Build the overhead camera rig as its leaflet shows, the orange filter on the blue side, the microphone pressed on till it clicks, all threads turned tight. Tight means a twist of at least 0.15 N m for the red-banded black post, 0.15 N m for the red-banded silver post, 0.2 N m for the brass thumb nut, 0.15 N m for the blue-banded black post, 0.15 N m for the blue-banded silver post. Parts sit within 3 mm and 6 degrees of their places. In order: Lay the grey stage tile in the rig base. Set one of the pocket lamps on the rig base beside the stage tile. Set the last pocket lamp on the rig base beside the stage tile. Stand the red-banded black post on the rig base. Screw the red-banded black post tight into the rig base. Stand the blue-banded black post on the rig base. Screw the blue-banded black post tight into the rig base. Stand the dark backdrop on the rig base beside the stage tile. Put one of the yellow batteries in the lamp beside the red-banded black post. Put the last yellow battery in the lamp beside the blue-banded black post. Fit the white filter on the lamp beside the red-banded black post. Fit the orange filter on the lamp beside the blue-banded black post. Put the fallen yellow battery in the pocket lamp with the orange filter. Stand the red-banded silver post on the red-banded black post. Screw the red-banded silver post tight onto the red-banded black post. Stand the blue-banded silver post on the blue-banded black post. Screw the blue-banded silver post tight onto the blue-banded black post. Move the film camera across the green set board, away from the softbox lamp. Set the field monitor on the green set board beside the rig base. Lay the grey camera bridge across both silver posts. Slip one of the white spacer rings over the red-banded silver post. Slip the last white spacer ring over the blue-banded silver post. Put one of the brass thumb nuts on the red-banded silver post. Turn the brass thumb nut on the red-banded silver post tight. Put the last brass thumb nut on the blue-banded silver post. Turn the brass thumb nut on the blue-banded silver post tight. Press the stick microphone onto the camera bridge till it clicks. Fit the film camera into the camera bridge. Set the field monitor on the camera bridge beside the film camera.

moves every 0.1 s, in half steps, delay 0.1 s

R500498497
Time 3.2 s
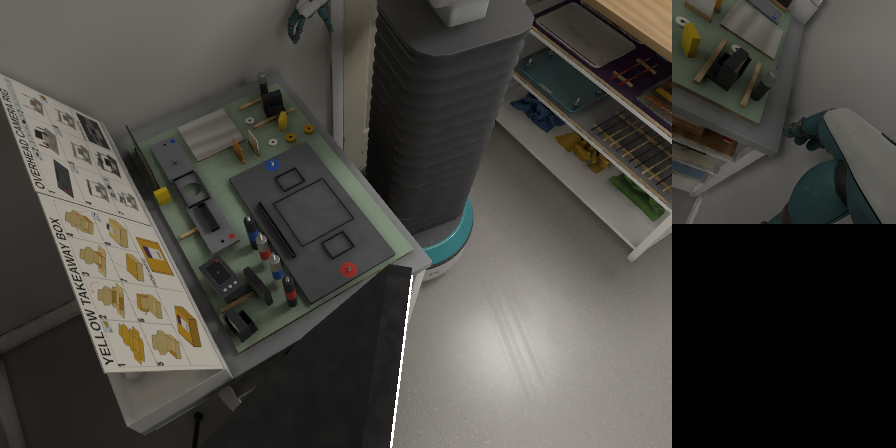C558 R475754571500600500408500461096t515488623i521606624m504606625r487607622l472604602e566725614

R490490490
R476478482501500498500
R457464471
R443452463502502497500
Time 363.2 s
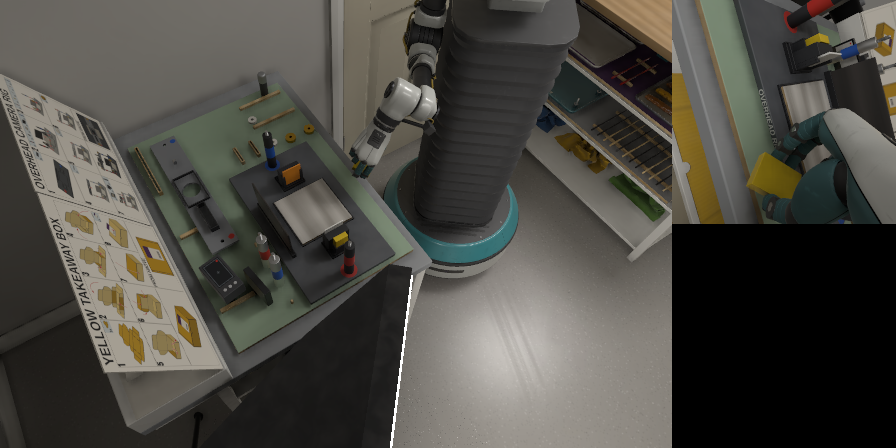C558 R510771459471594521458507410030t515523624i525568626m506568625r490543556l478542551e555737545

B497498477
B499499489
hold
hold
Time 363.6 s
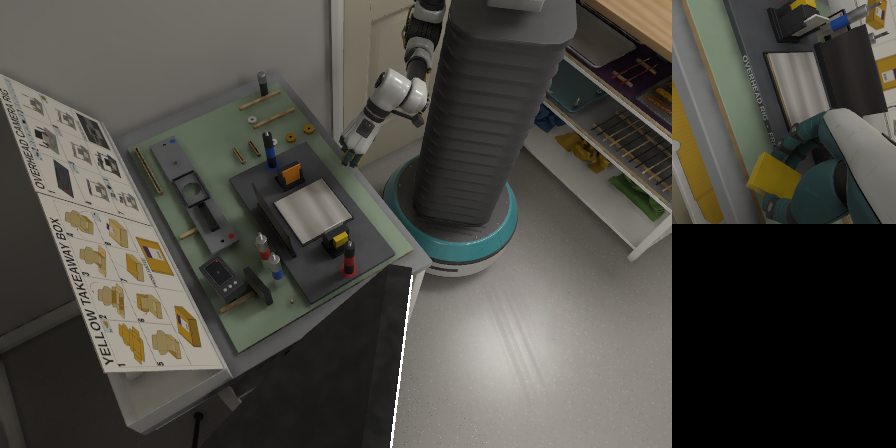C558 R505771466473594522453507412030t515523624i525568626m506568625r490543556l478542551e555737550

hold
hold
hold
R489492504502496507500
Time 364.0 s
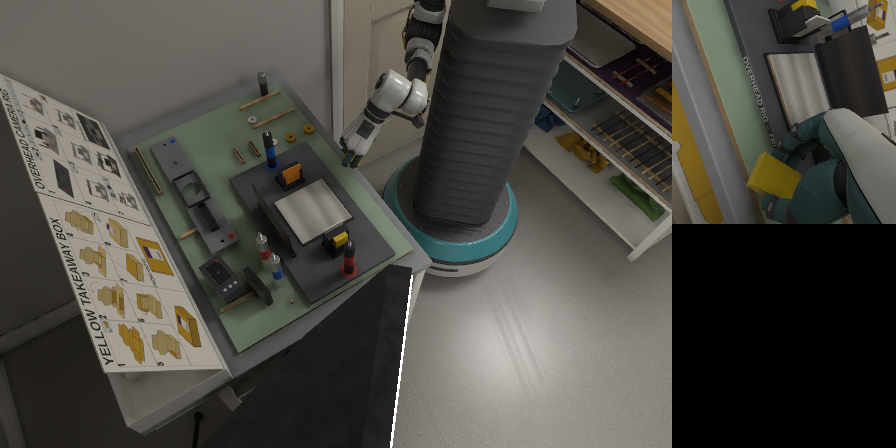C558 R505771466473593522453507412030t515523624i525568626m506568625r490543556l478542551e555737550

R477486508504490515500
R464482511505486524500
R459480512506482529500
R458482513506480532500
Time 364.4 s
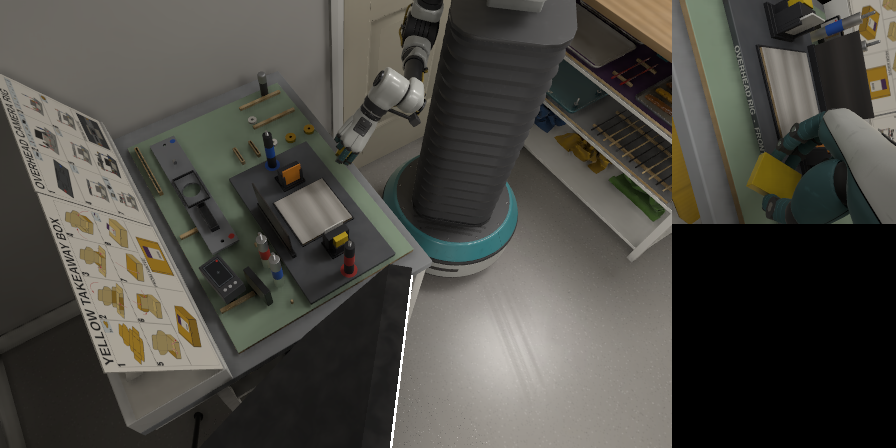C558 R499769467461589523458504409030t515523624i525568626m506568625r490543556l478542551e553737552

R458484513508480533500
R460486513507480535500
R463488510505480536500
R467492511504480535500
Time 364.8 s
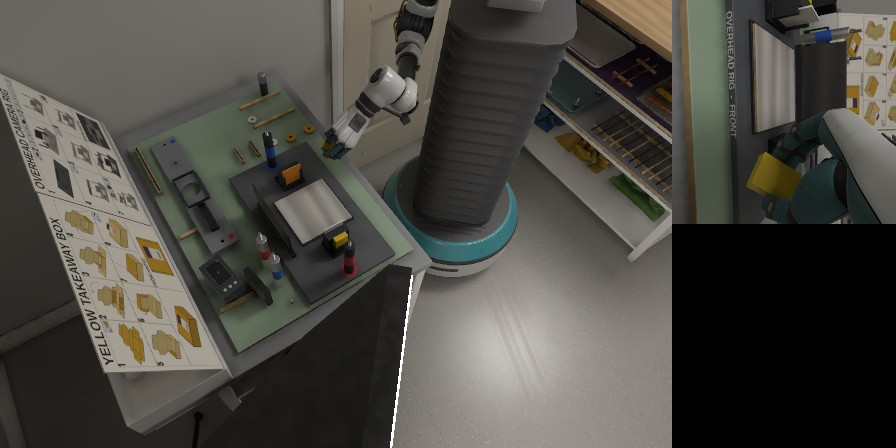C558 R489766470438576519471500404030t515523624i525568626m506568625r490543556l478542551e549736557

R471496509505480534500
R474498508504480535500
R476500505502480534500
R479504505502480534500
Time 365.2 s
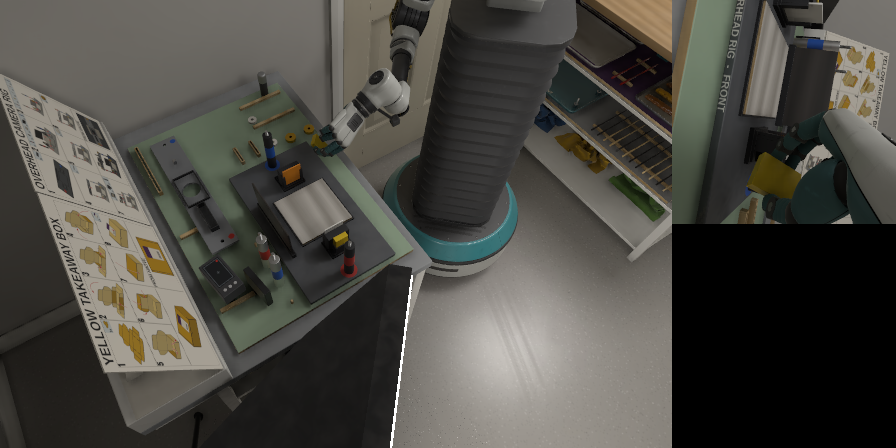C558 R483765471420559511485498401030t515523624i525568626m506568625r490543556l478542551e546735564

R482506504502480534500
R488510503501480536500
R490512500501480536500
R494516498499478534500
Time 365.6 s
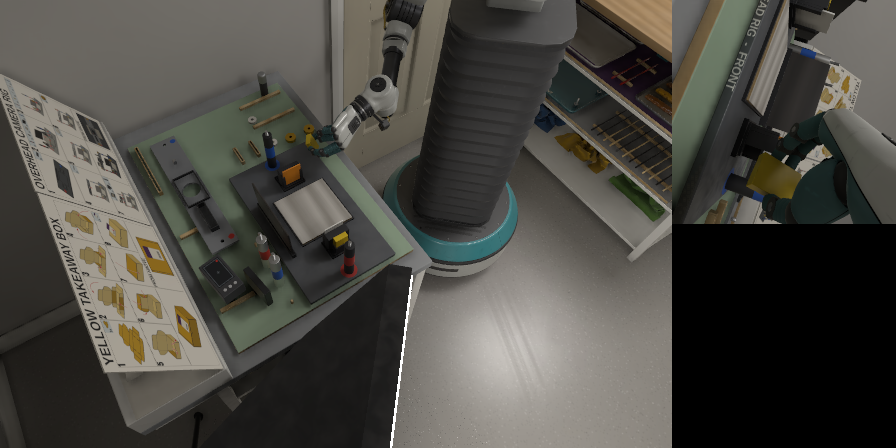C558 R479766472407538500499497400030t515523624i525568626m506568625r490543556l478542551e542733570

R495516496499478534500
R498520496499480534500
R502520494499480532500
R505518494498482526500
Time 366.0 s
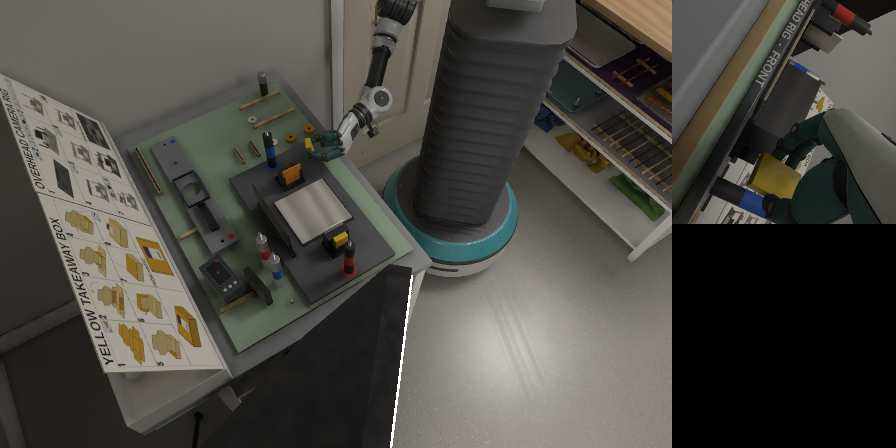C558 R477770471402515486513498401030t515523624i525568626m506568625r490543556l478542551e537730572

R506514495497486520500
R505506496499492512500
hold
R501498498
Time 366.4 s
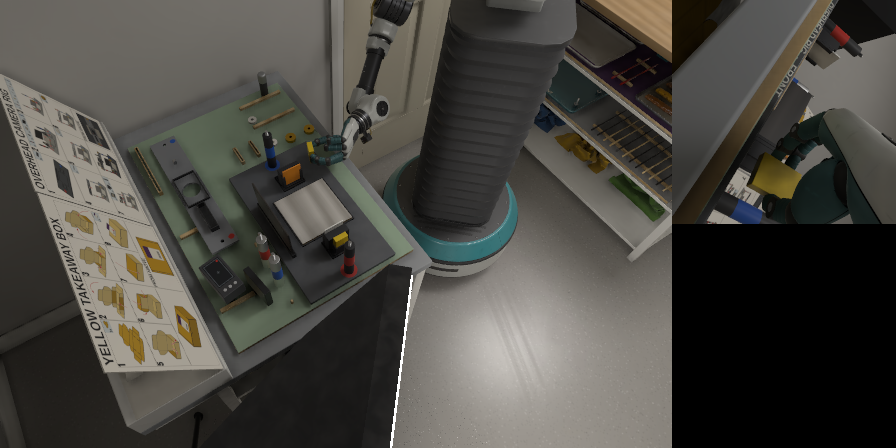C558 R478772470402503478522500402030t515523624i525568626m506568625r490543556l478542551e534729571

hold
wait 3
R501494498
hold
R501496498
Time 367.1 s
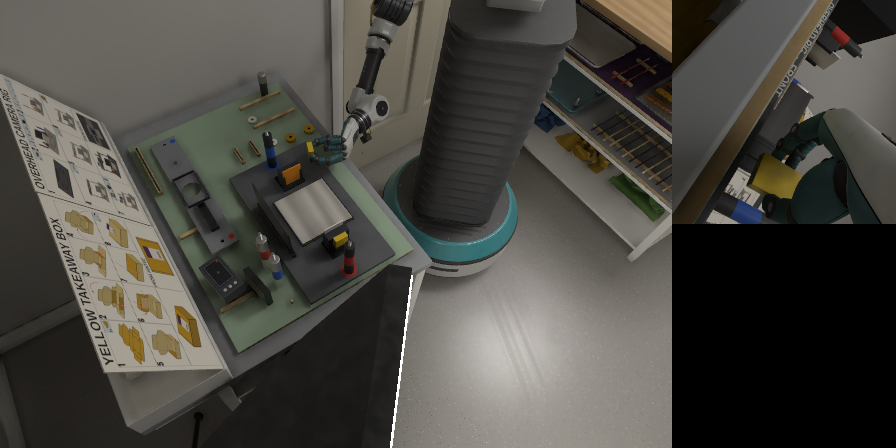C558 R478772470402503478522500402030t515523624i525568626m506568625r490543556l478542551e534729571

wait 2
R501498498
R501502498499500502500t502523494i497486496
R501506498498500503500
R504510498496500505500
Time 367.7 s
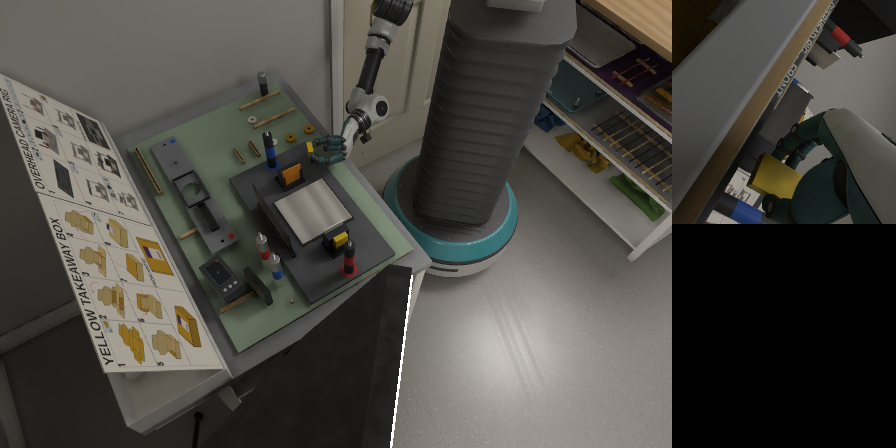C558 R478772470402503478522500402030t515523624i524568626m506568625r490543556l478542551e534729571

R502510497498500506500
R502510497498500506500
R501510498
R503510500499500502500
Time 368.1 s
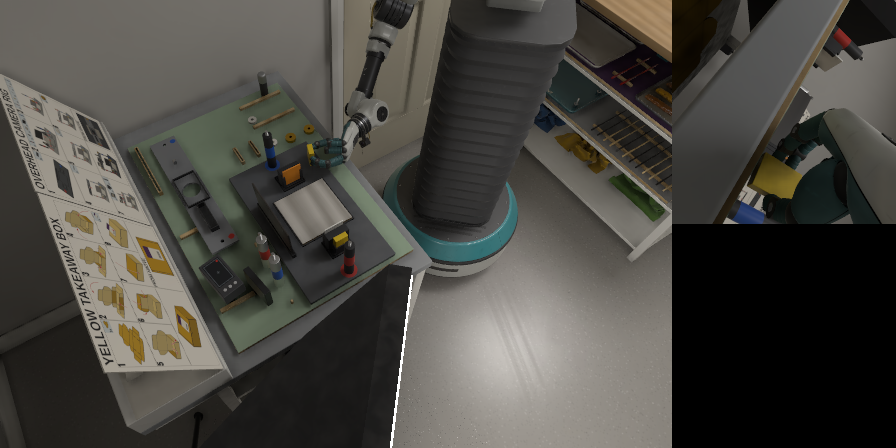C558 R478775469402499478522499402030t514523624i523568626m506568625r490543556l478542551e535730568

R503508500
R504504498
R501502498
R501500498
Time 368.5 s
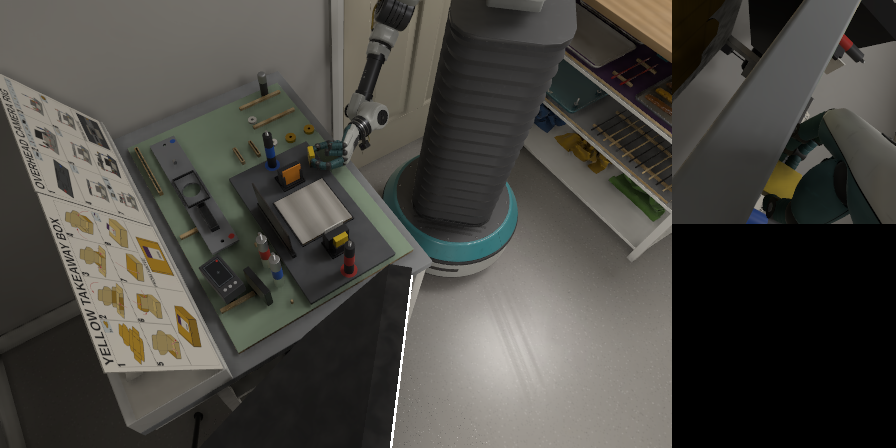C558 R478777470402498478522498402030t514523624i523568626m506568625r490543556l478542551e535731567

hold
hold
Rt501513497i499492498m500495499
Rt500501500i500499500m500499500
Rt500498500i500502500m500502500
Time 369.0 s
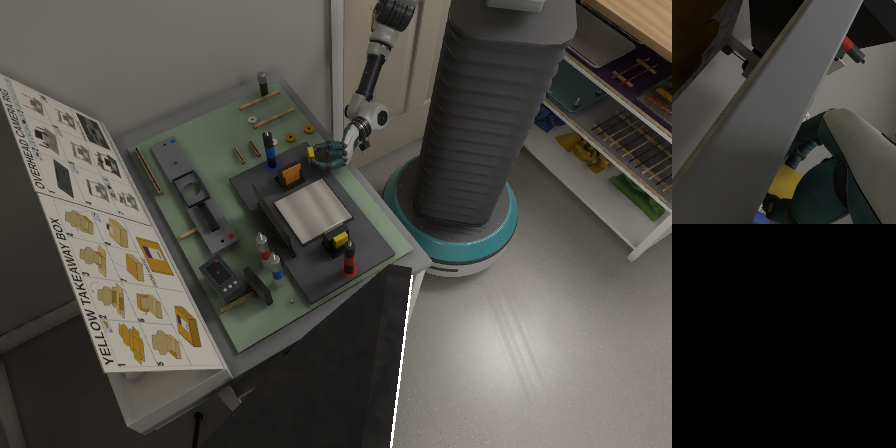C558 R478777469402498478522498402030t514523624i523568626m506569625r490543556l478542551e535731567

Rt500496500i500504500m500504500
Rt500494500i500510500m500508500r500499502l500499501
Ri500508500m500506500r500498503l500498504
Rt501498500i500504499r500497504l501497504
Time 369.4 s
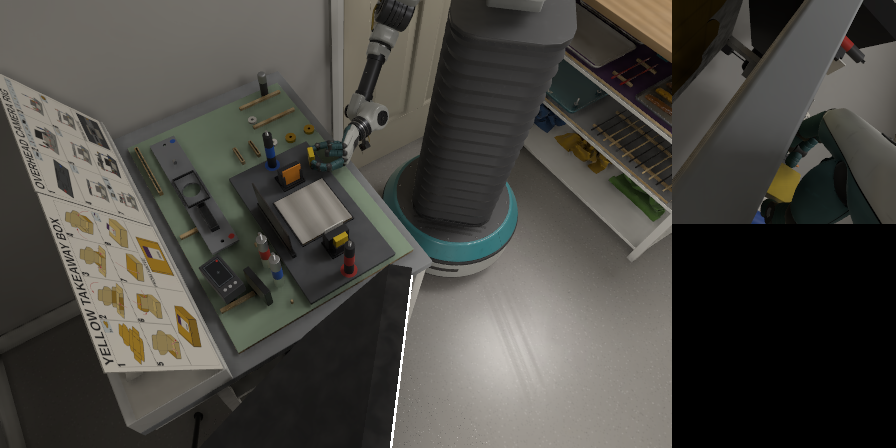C558 R478777469402498478522498402043t514517625i524576626m506575626r490542557l478541552e535731567

Ri500500499r500499506l501499505
Rr500500504
Rt500501500i500499500r500500502l500500503
Rr500500502
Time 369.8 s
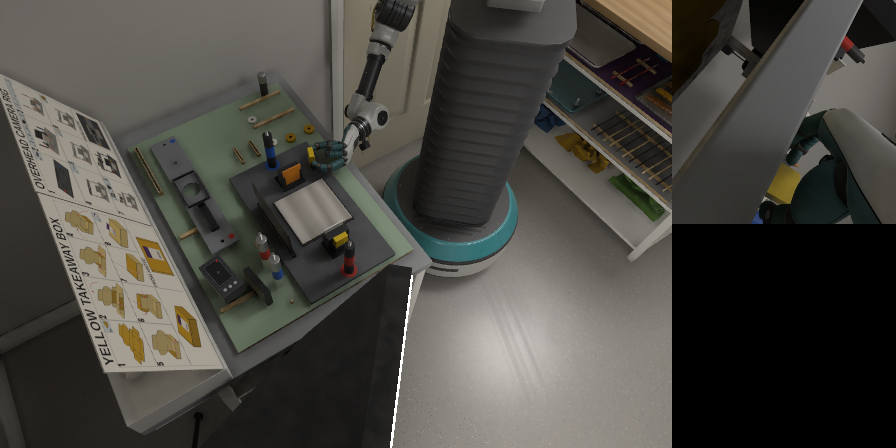C558 R478777469402498478522498402045t515517625i524577625m506577626r490541563l478539558e535731567

Rr500500502l500500502
Rr500500502
Rl501500501
R503482500
R503462500r500500501
R500440500
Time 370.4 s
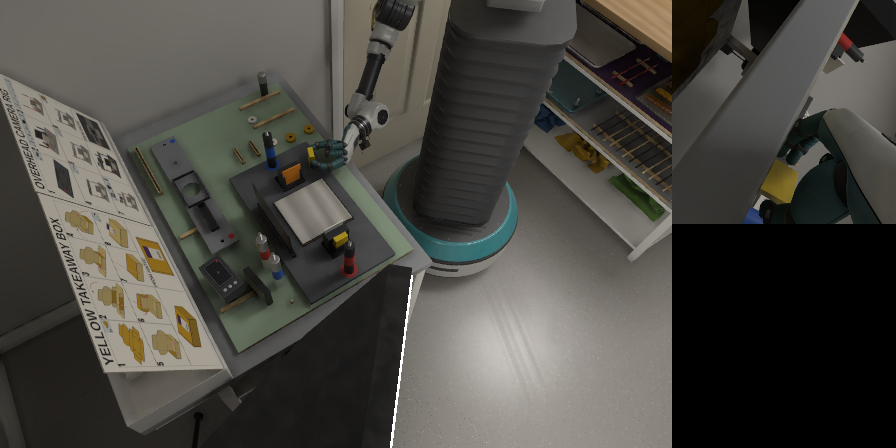C558 R478775470402498478522498402044t515517625i524576625m506577626r490541566l479539560e535731567

R500428500500500500500
R500430500502500491500
R501442498505500484500
R501462498504500481500
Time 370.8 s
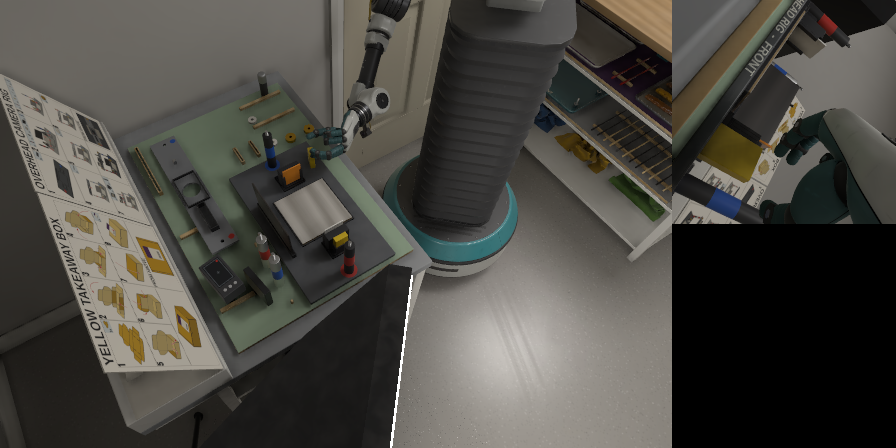C558 R478763470402503478522498402044t515517625i524576625m506577626r490541566l479539560e533728574

R502478497505500484500
hold
hold
R501498498500500500500
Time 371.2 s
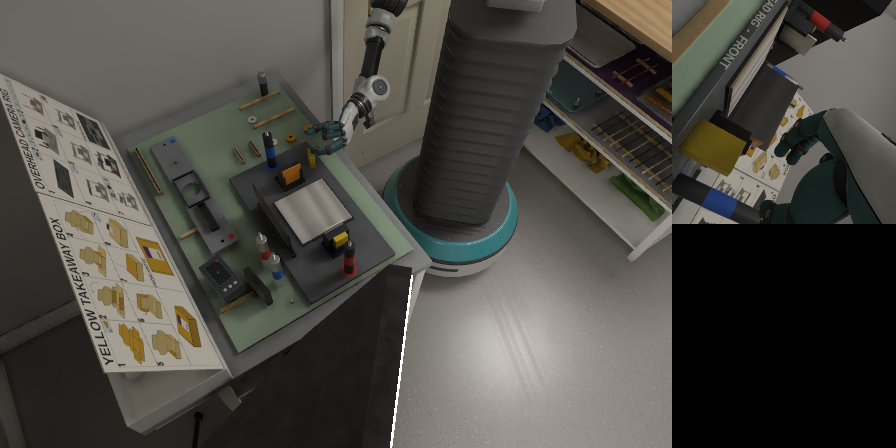C558 R478759470403512478522499402044t515517625i524576625m506577626r490541566l479539560e532726577

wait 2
Rt500499500i500501500m500499500
Rt500494501i499508502m500492497
Rt500484501i496518501m499478482
Rt500476499i494524498m500470463
Rt500478498i494520497m501478460
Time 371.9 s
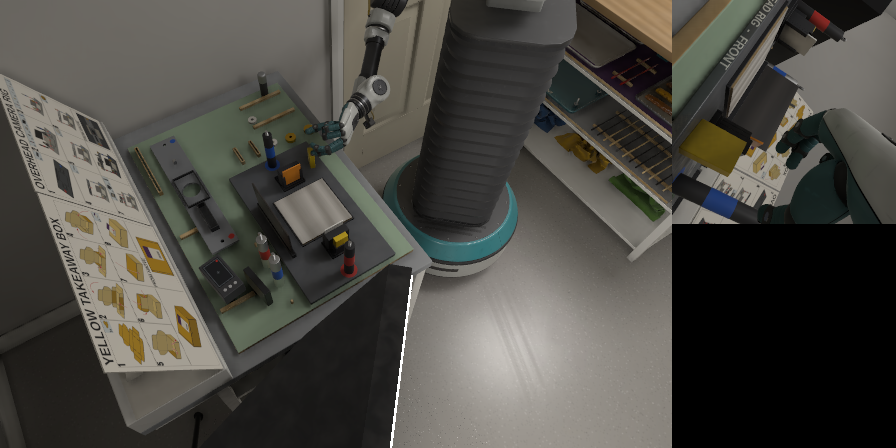C558 R478759469403512478522499402050t515510626i522586627m505565619r490541566l479539560e531726577

Ri495511497m501491470
Rt500494499m500498489
Ri499501500m500500495
hold
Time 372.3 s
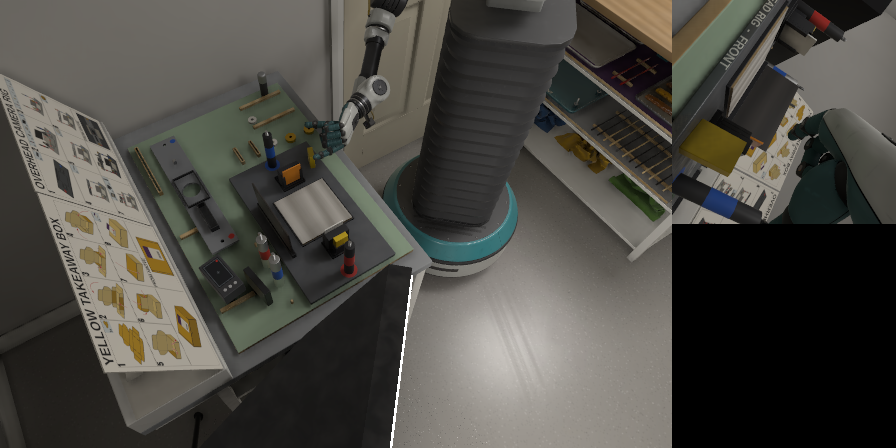C558 R478759469403512478522499402071t515488623i515605624m506543577r490541566l479539560e531726577

Rm500500498
Rm500500499
R501498498501500496500t500512502i500490502
R501496498504500488500t500514502i500488502
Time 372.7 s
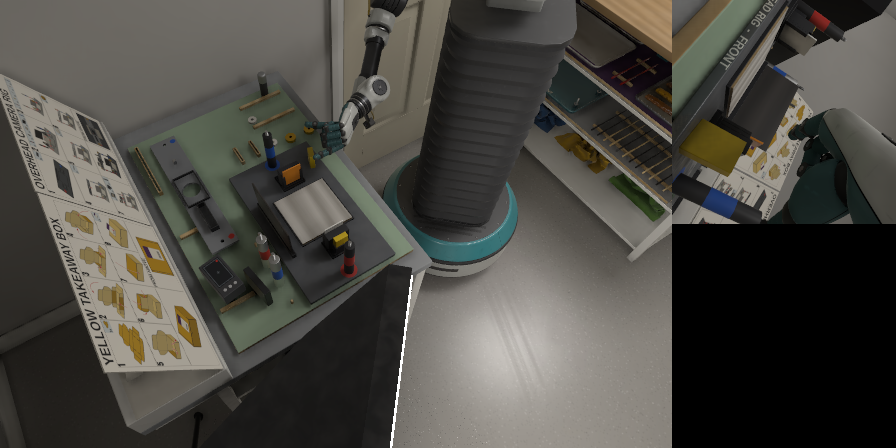C558 R478759469403512478522499402072t515488623i515606624m506543575r490541566l479539560e531726577

R500494500505498479500t500513501i500485501
R498494499507498470500i500489500
R498494499509500464500i500489500
R500494497510500463500t500503498i500496500
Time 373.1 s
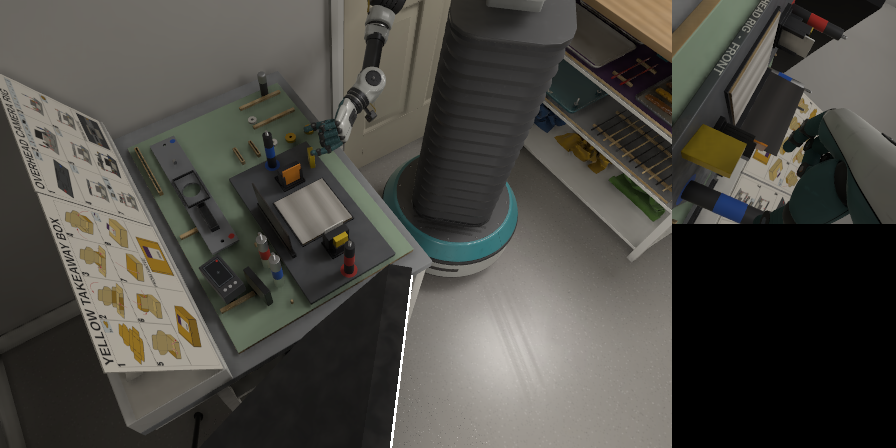C558 R477760470407529478523499403046t515504626i515587626m506544575r490541566l479539560e531725578

R498496499510498463500t500508499i500496500
R497496498510498463500t500502500i500496500
R497496498510498460500t500501500i500498500
R498496496511498458500t500504500i500497500
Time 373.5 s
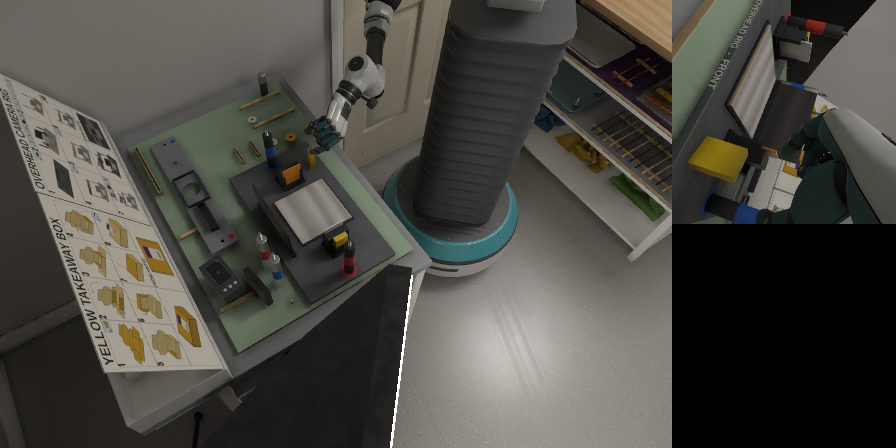C558 R477760469418553480524499403039t515508624i515581626m506544575r490541566l479539560e528724579

R497498498513498460500t501513499i501489499m500500497r500500498l500500498
R497496498511500461500t500501500i500499500m500500499r500499500l500500499
R497496498511500461500t500499500i500504500m500500501l500500501
R497496498510500460500r500500501l500500501
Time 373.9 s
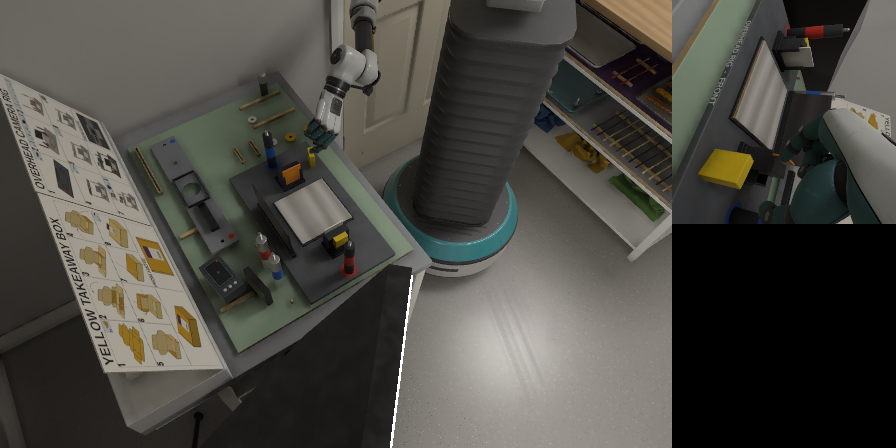C558 R477760469436575484524500403030t515514624i516576626m506544573r490540566l479539559e516717578

R497496498510498460500m500500501
R495498496511498458500
R495498496511498458500
R494498498510500460500
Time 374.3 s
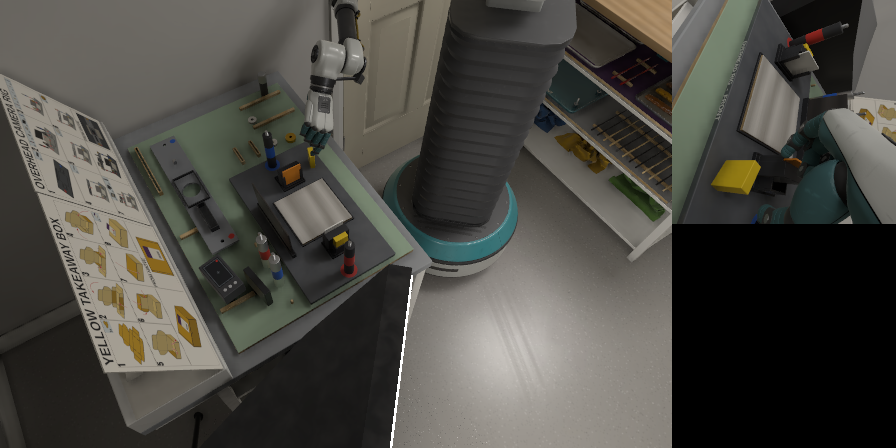C558 R476761469459591489526500403034t515513624i515580625m506544574r490540566l479539560e503704575

R496498499509500464500
R497496498507500470500
R500496497507498478500
hold
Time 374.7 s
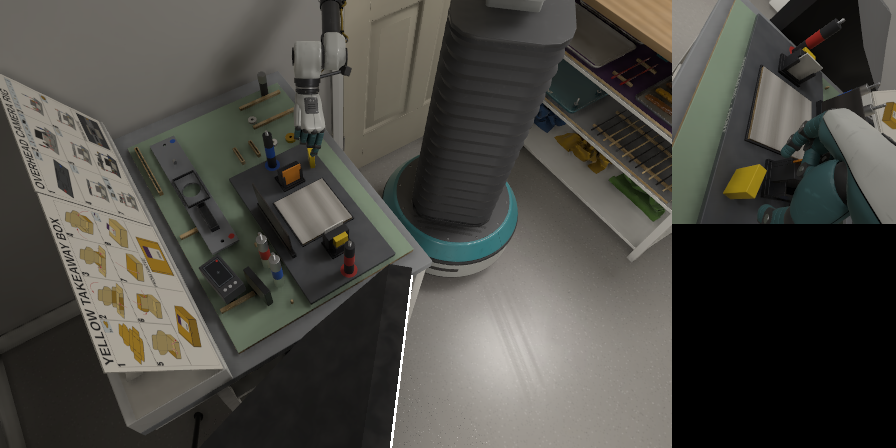C558 R476761469481598495526500403034t515513624i515580625m506544574r490540566l479539560e496696571

R503498500501500496500
hold
hold
hold
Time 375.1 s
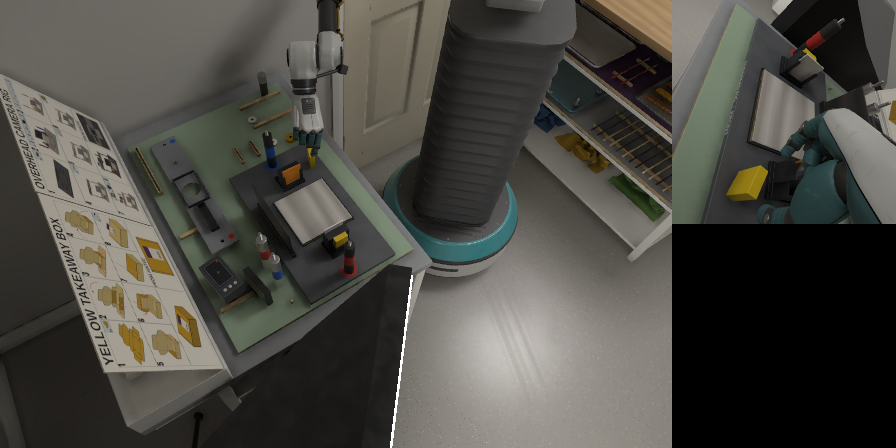C558 R476761469484599496526500404034t515513624i515580625m506544574r490540566l479539560e495695569

hold
hold
R503498500
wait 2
R503516500500502500500
R501536498500506500500
R503546500
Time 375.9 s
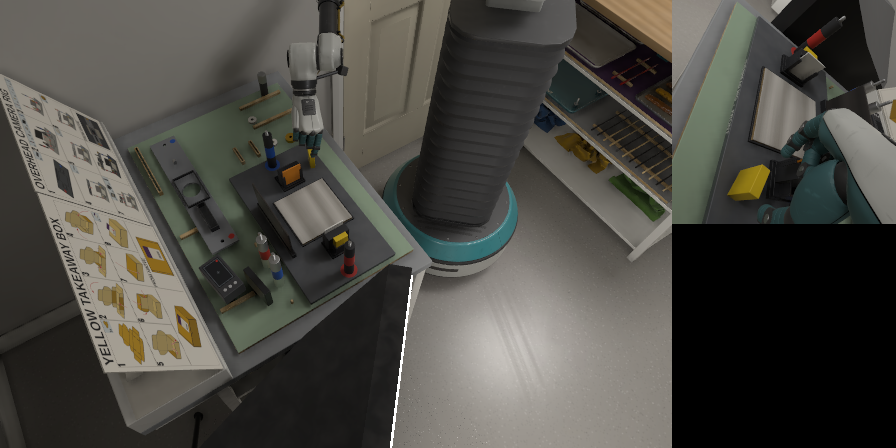C558 R476764469484599496525500403034t515513624i515580625m506544574r490540566l479539560e496696569

R501540498500504500500
R503524500
hold
hold
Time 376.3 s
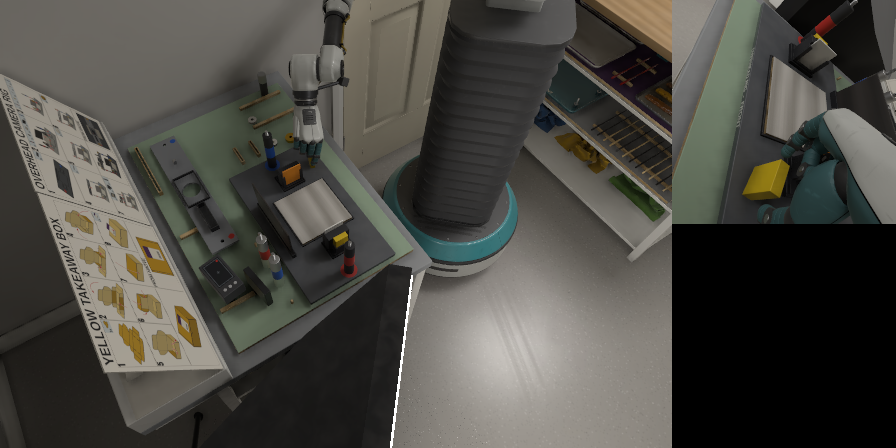C558 R476771469485599496523500403034t515513624i515580625m506544574r490540566l479539560e502706568

Rt500506500i500495500
hold
Ri500495500
Rt500504500i500495500
Rt500504500i500495500
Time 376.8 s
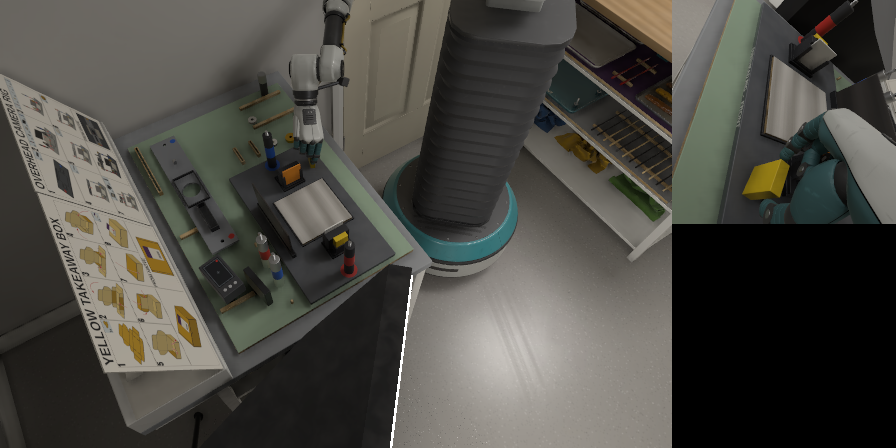C558 R476771469484599496523500403027t515518624i516576626m506544574r490540566l479539560e502706568

Ri500495500
Rt500504500i500495500
Rt499504500i499495500
Rt499500500i500499500
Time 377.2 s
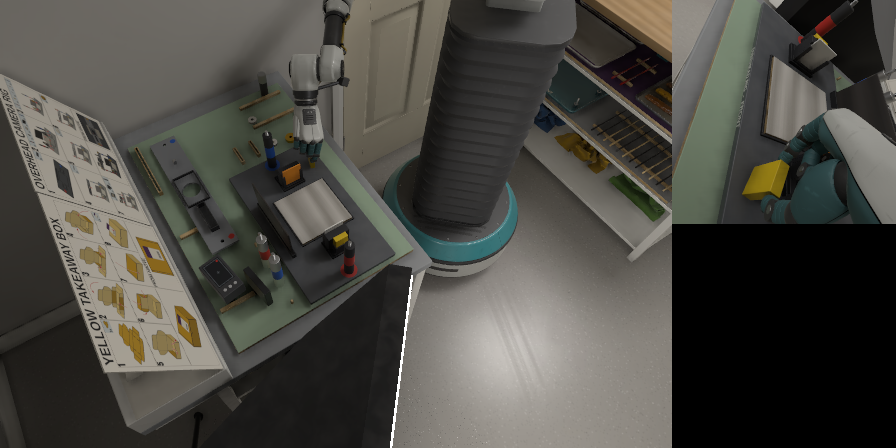C558 R476771469484599496523500403020t515522624i516570626m506543574r490540566l479539560e502706568

Rt501508499i501491498m500500499r500500499l500500499
Rt502516496i502483495m500500497r500500497l501500497
Rt502522494i502479493
Rm500500497r500500497l501501497
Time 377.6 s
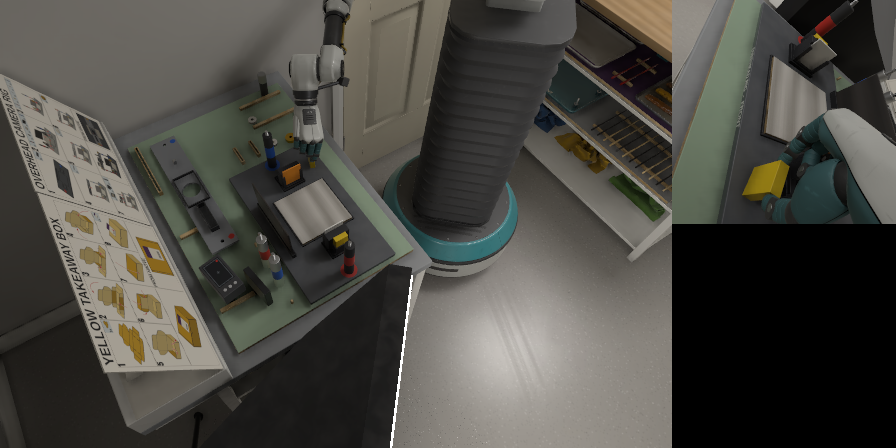C558 R476771469484599496523500403018t515523624i516568625m506543573r490540565l479539558e502706568

Rt502522494i504478493m500500497r500500497
Rm500500497r500500497l500500498
Rm500500497r500500497l500500498
hold
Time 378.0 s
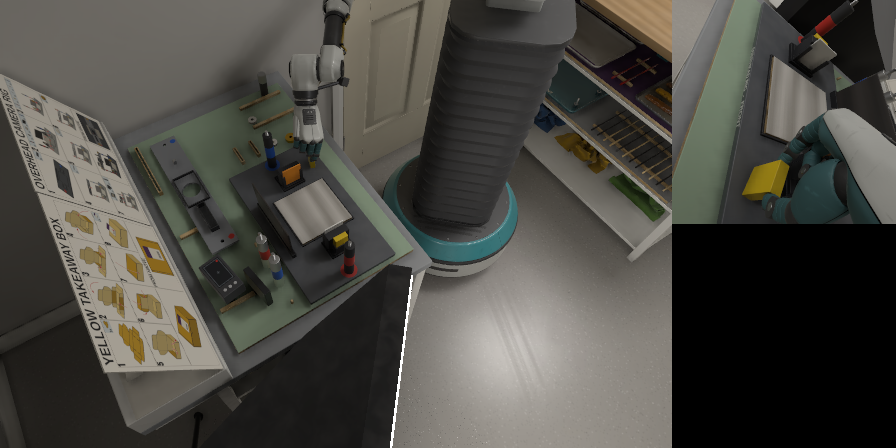C558 R476771469484599496523500403017t515524624i516568625m506544569r490540561l479540555e502706568

Rm500500497r500501497l500501498
R500484500
R500460500m500500497l500501498
R498434499500504500500r499501499
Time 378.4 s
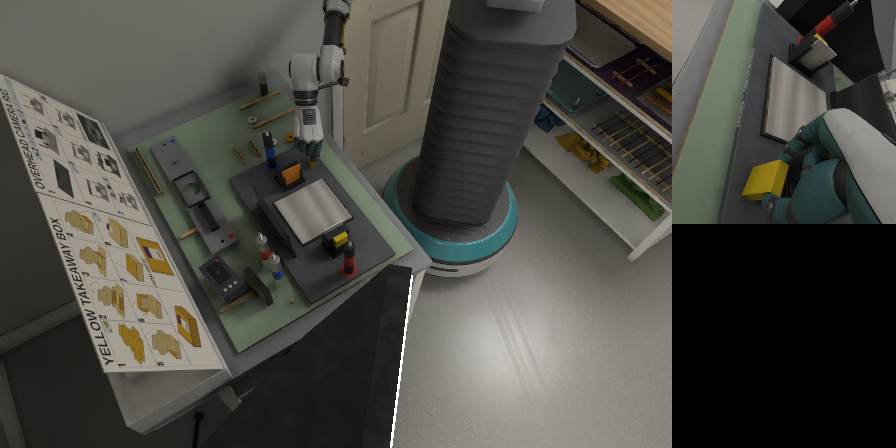C558 R476770469485599496523500403017t515524624i517568625m506544566r491541558l479541553e501705568

R496416495500514500500
R492424491500524500500i501479493m500501499r499501499l500501499
R490450487500532500500
R486474485500538500500
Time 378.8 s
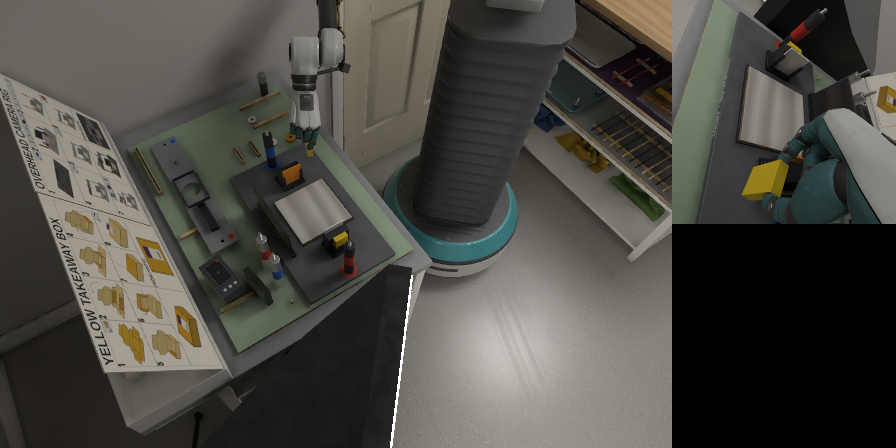C558 R474756468484599497515500401017t515524624i516568625m506544564r490542557l478542551e493691570

R485482484500542500500r500502499
R484484485502542501500
R484484485502540501500
R485484486500540500500
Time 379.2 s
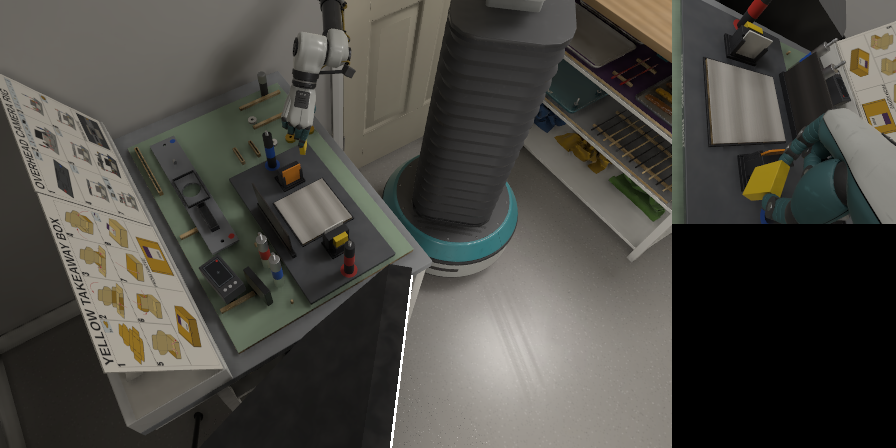C558 R471752466484599502487500401017t515524624i515568625m506545563r490543556l478542551e496698568

R485484486500540500500
R484484485500540500500
R484484485502540501500
R484484485500540503500
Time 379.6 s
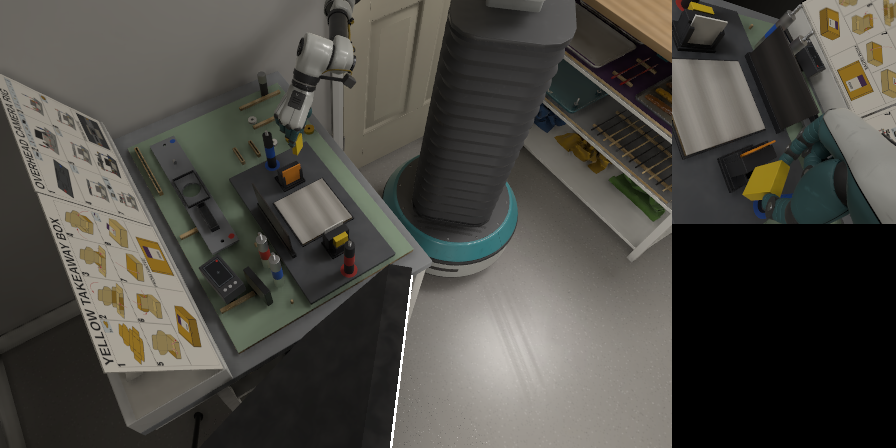C558 R467750463486599506460500408017t515524624i515568625m506545563r490543556l478542551e502708561

R485484486500540503500
R485484486502540501500
R484482485500540500500
R484486485500540500500
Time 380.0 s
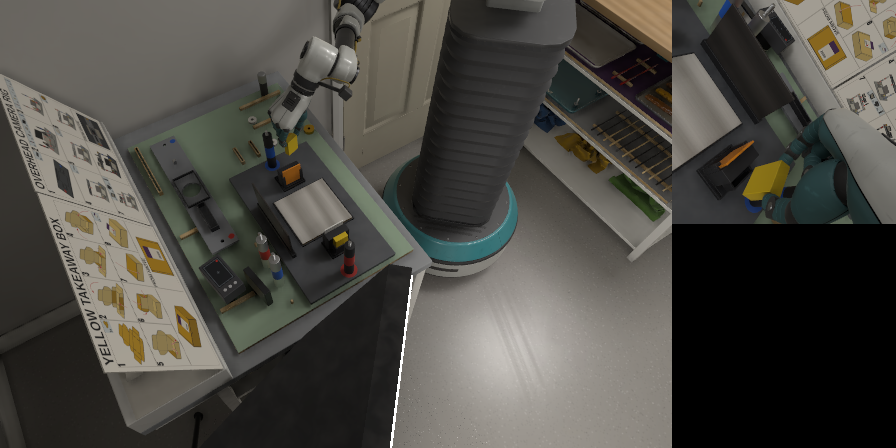C558 R464747461488599510436500423017t515524624i515568625m506545563r490543556l478542551e508716550

R484490488502538501500
R487508490502532501500
R492530494500522503500
R498538499
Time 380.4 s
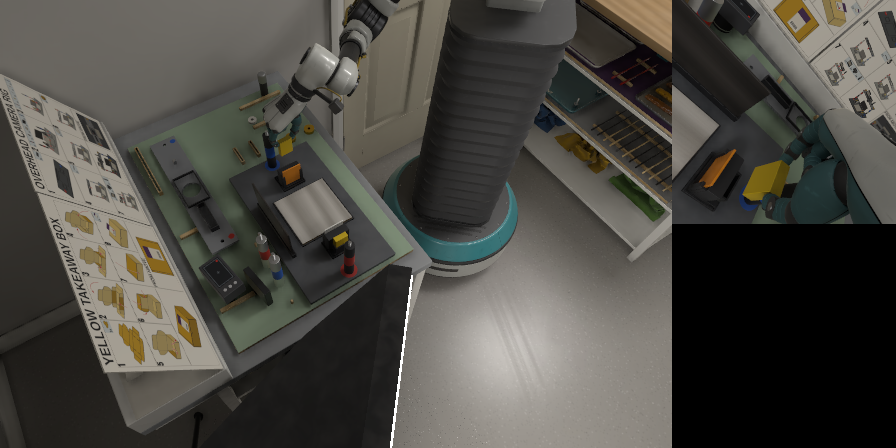C558 R460746458491599513418500442017t515524624i515568625m506545563r490543556l478542551e514719538

R501522498
R502502501500500500500
hold
hold
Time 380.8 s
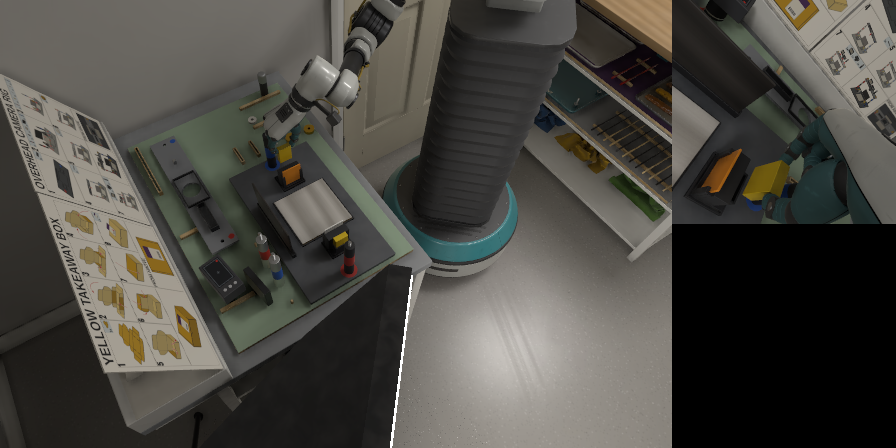C558 R460752458491599514416500446017t515524624i515568625m506545563r490543556l478542551e517721536

hold
Rt501522494
hold
hold
R502496501
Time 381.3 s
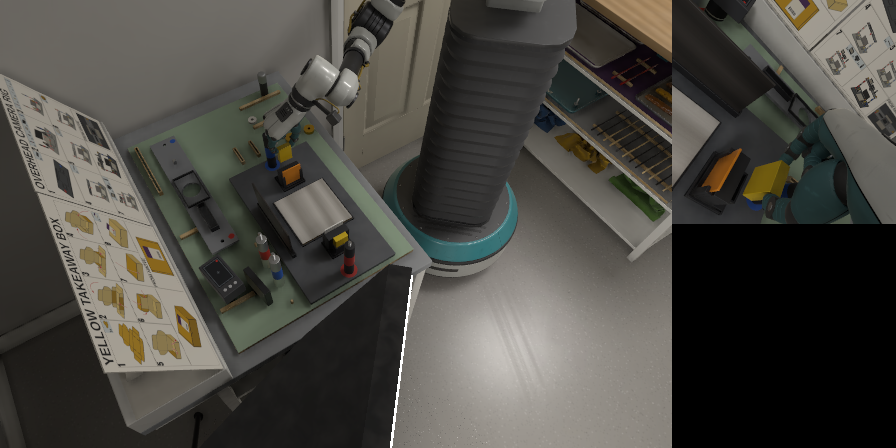C558 R460752458491599514416500446017t515524624i515568625m506545563r490543556l478542551e517721536

hold
hold
R500504503499500502500
R500514503498498503500
R500520503498498503500
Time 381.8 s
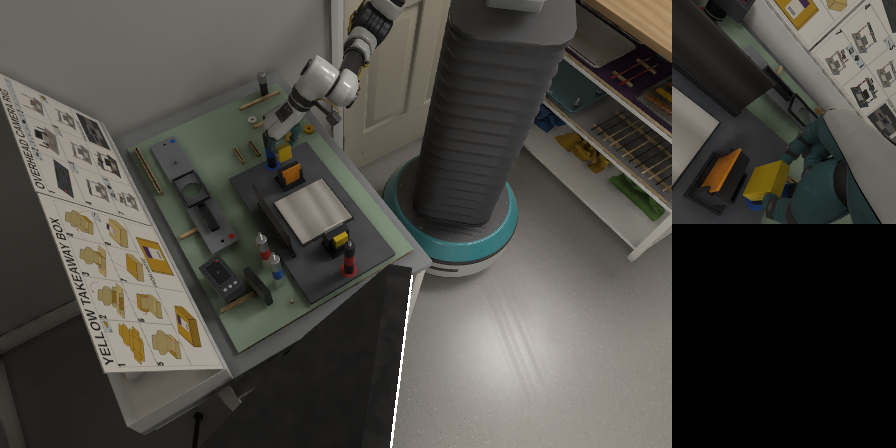C558 R459753458491599514416500446017t515524624i515568625m506545563r490543556l478542551e517721537

R503520502498498503500
R504520501
R503520500
R504518498
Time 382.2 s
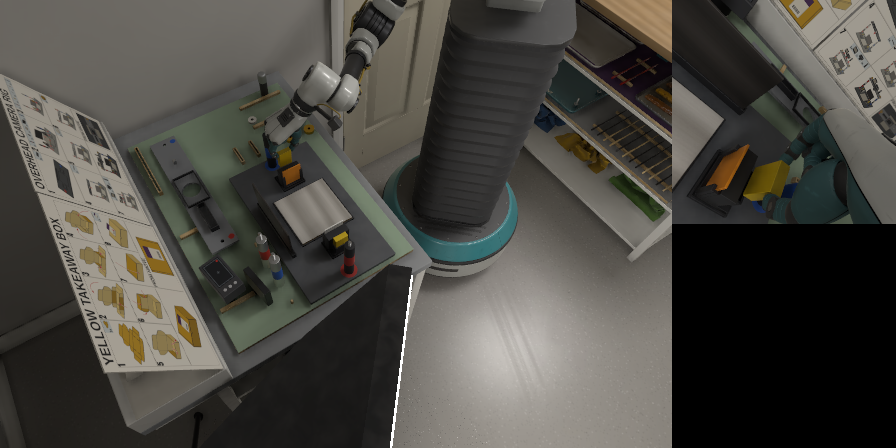C558 R459757458489599512417498445017t515524624i515568625m506545563r490543556l478542551e518722538

R504516498
R504510498
hold
hold
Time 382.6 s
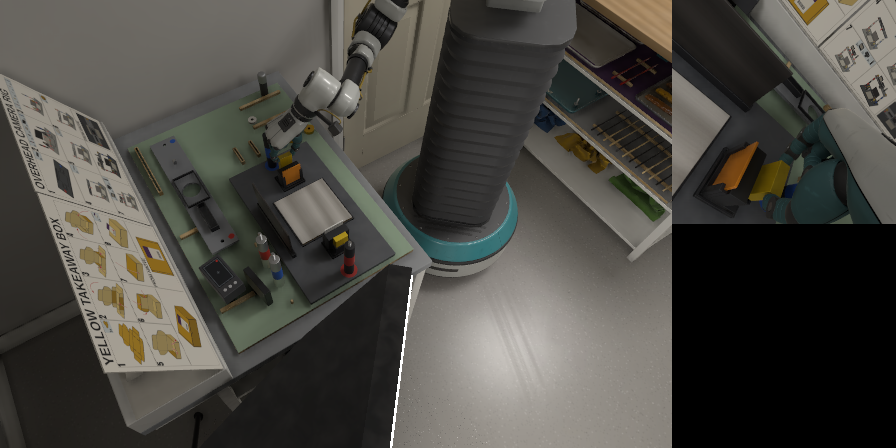C558 R460761458489599512417498445017t515524624i515568625m506545563r490543556l478542551e520723538

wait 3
R503498500500498500500
R503500500
R503504500
R502506501
